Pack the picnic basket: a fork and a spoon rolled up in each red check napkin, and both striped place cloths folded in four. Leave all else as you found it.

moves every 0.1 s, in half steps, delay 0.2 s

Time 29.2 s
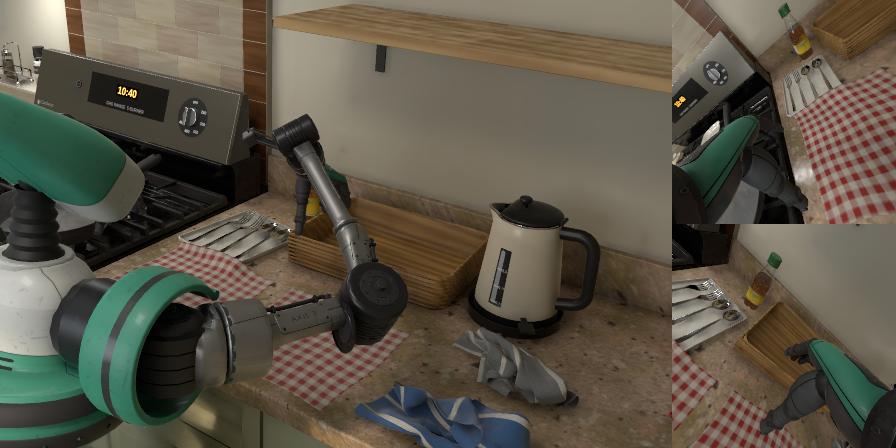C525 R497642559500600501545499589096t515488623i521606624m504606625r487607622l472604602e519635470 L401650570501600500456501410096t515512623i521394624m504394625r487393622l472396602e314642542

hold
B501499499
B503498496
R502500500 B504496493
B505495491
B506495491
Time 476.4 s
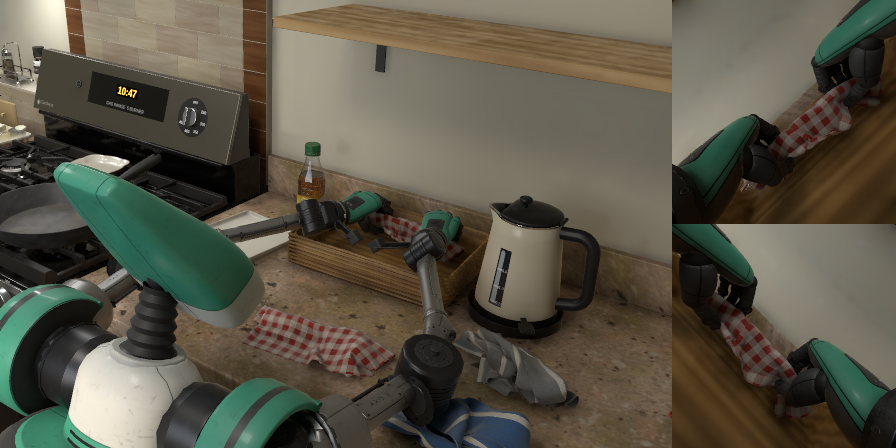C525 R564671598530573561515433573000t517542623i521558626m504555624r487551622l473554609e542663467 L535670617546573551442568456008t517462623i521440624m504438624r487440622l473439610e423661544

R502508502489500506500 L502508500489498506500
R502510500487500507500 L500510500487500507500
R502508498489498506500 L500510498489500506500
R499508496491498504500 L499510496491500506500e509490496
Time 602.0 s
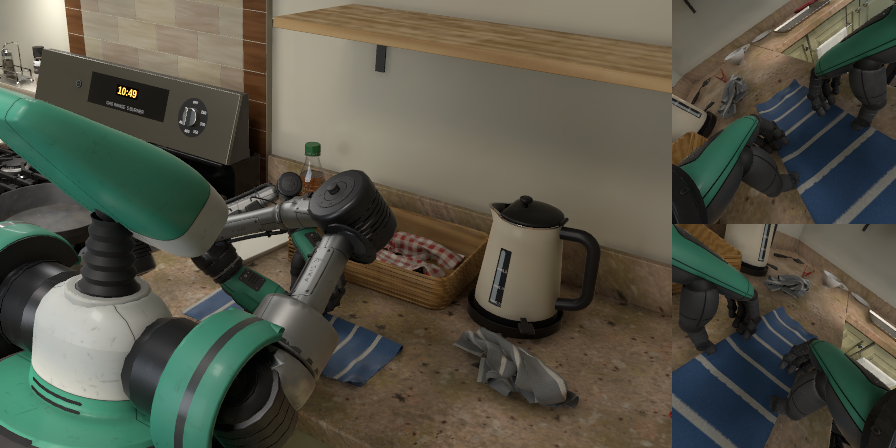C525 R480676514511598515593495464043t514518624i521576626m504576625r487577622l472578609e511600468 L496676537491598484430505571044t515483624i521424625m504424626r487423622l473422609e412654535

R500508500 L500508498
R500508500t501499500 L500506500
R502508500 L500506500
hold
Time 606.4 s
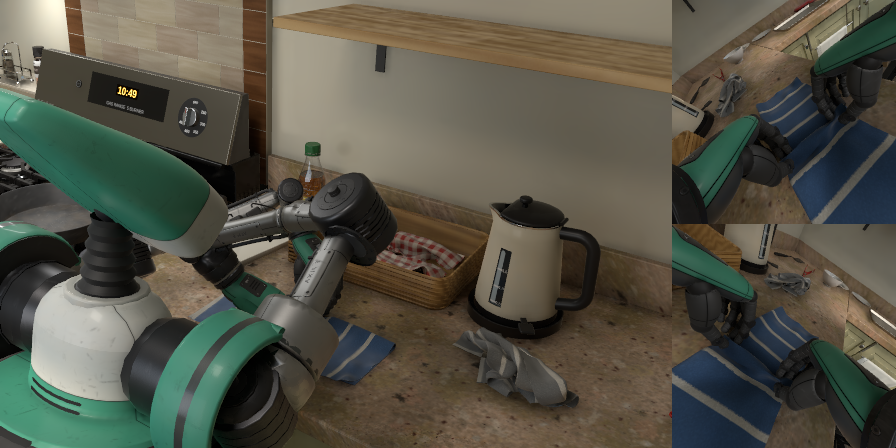C525 R481678513511598515593495464008t516537623i521559625m504561624r488557621l472559609e512601468 L497678536491598484430505571008t515464623i521441625m504440625r487445621l473443609e412655535

Rt499495501m500499501r500505500l500505500 Lr500495500l499495500
Rt499495501r500506500 Lr500494500l500494500
Rt499498501i500499500m500498501r500502500l500501500 Lt499501500m500499500r500499500l500499500
Rt500503499i500497499m500501500r500495500l500495500 L500504500t500497499i500502499m499500500r500504500l500503500
Rt500508498i499494498m500500499 Lt500493498i500504499m500501500
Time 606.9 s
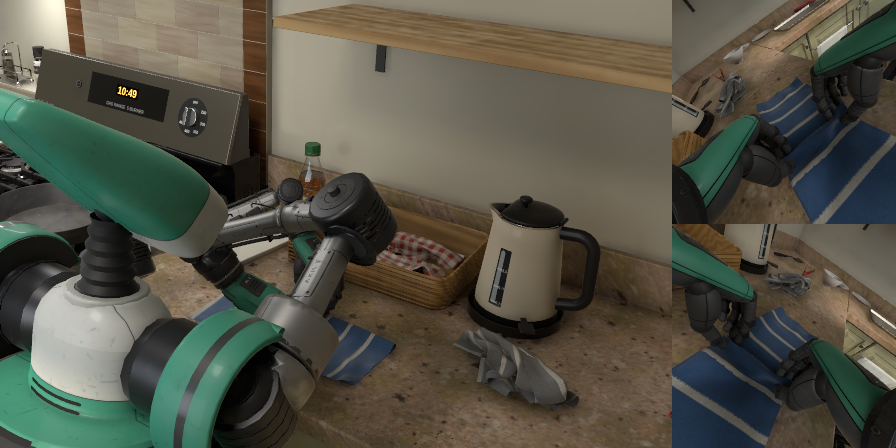C525 R481678513511598515593495464010t516535624i521560626m504561625r488560621l472563609e512601468 L497678536491598484430505571009t516464624i521440625m504440625r487441621l472439609e412655535

Rt500509497i499494498m500499499l501496500 Lt501489496i499506498m500502499
Rt500508497m500499500 Lt501489496i499505498m500502499
Rt501513495i500492497m500497500 Lt501488495i499507498m500503499
Rt502519492i500489496m500496499
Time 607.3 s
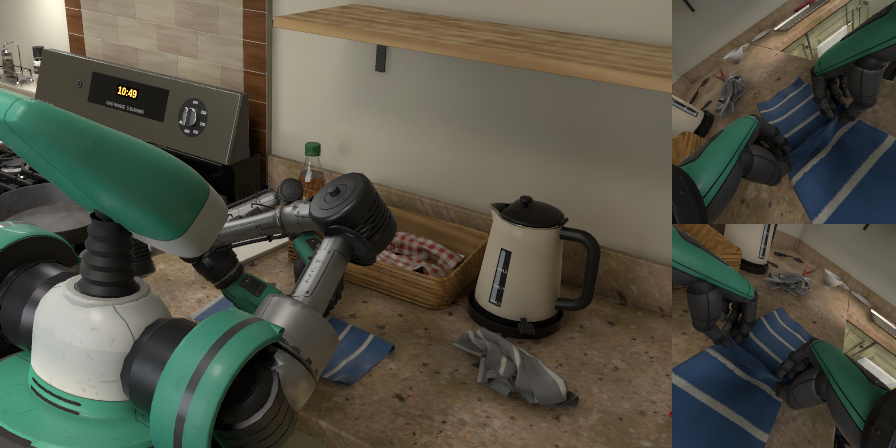C525 R481678513511598515593495464004t516540623i521557625m504560624r488556621l472558609e512601468 L497678536491598484430505571003t516459622i521443624m504441624r487444621l472442609e412655535

Rt502523489i499486494m500495498
R500504500t502523489m500495498 Lt501489496i500508497l500501500
Rt502523489i499485494m500494498r500499500l500499500 Lm500502500
Lr500501500l500501500
Ri500484494 Lt501489496i500509497m500503499l500501500
Rt503523489r500499501
Rl500499500 Lt501488495r500501500
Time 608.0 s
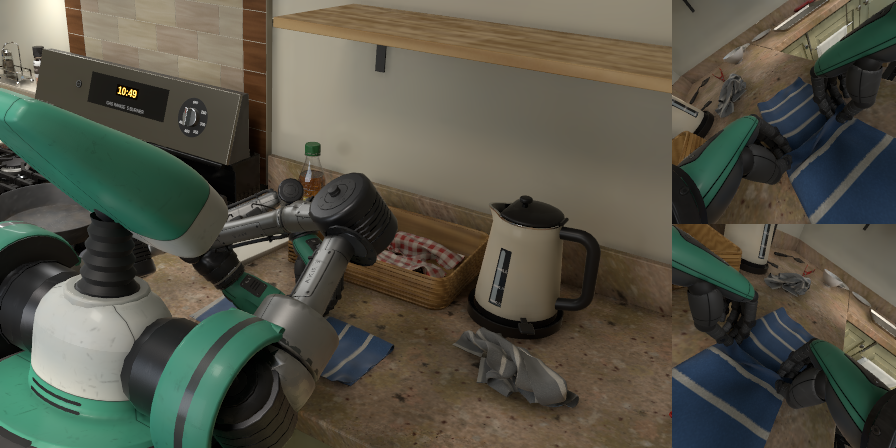C525 R481678513511598515593495464001t516542622i520558625m504559623r488555621l473556609e512601468 L497678536491598484430505571000t516456622i521442625m504442624r487445621l472443609e412655535

Rt503524488m501494498 Li499510497l500501500
Ri500483493r499499500 Lm500503499r500501500
hold
Rm500494498 Lm500504499r500501500
hold
Lr500501500
Rm500494498 Lt501487495l500501500
Li499510496
hold
Lr500501500
R500502500 L500502502
L500500502
R500498500 L500498502
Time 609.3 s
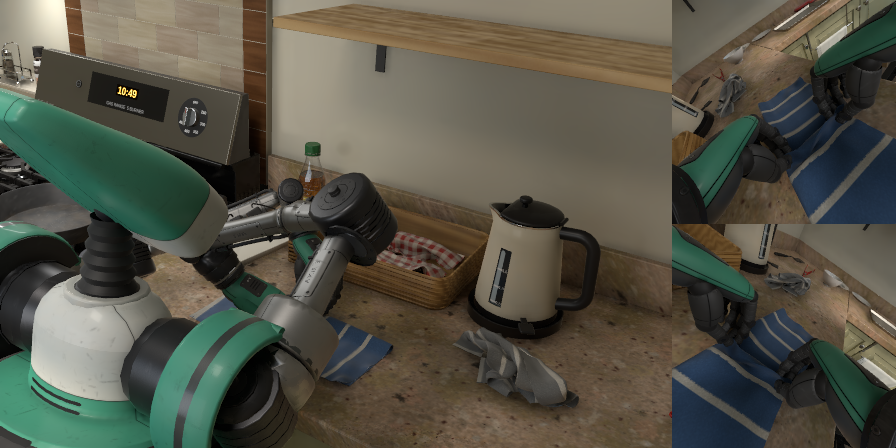C525 R481678513511598515593495464001t517542622i521558625m504558624r487553621l473556609e512601468 L497678536491598484430505571000t515456622i520442625m504443624r487447621l473445609e412655535

R500494498 L500494502
R500490498 L500488500t501491496i500509497m501503499
R500486500m501493498l500499500 L500484500t501497499i500506499m501501500
R500484500 L500484500t500498500i500505499
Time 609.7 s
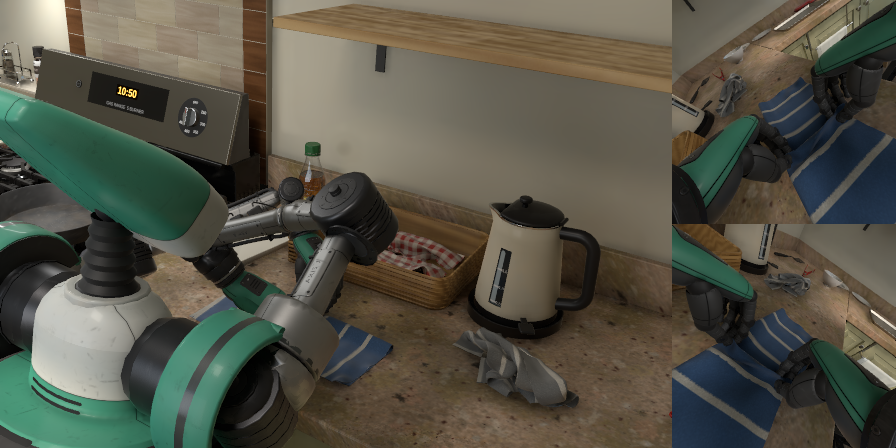C525 R481678513511598515593495464001t517542622i521558625m504558624r487554622l473556609e512600468 L497677536491598484430505571000t515456622i520442625m504443624r487447621l473445609e412655535

R500482500t502525488r501499500 L500484500t500497499
R500480500 L500480500i500505498l500501500
R500476500i499483493 L500476500i500506498m500502499r500501500
R500474498r500499500 L500474498
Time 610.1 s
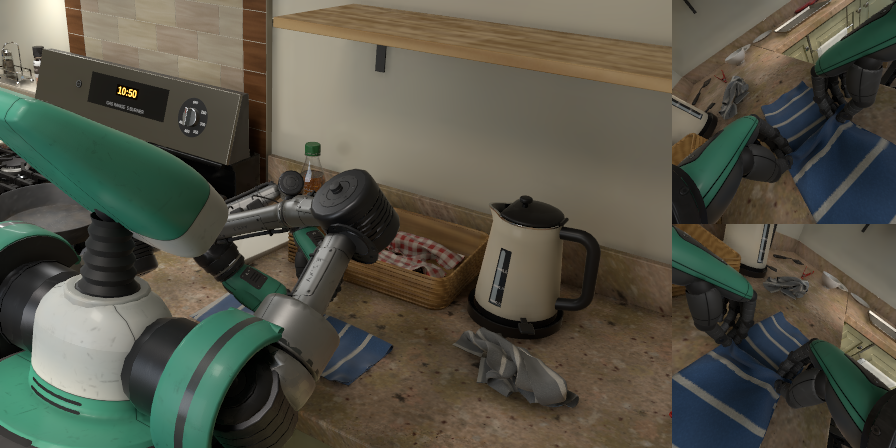C525 R481674513511598515593495464001t517542623i521558625m505558625r487554622l473555609e512599467 L497674536491598484430505571000t516457623i521442626m505443625r487447621l473445609e413654535

R498474498i498482493m500493497 L500474498
R498474500e494480491 L500474500
R500476500e490476490 L500476500
R500478500t502526487r500499500l500499500e487474488 L500478500
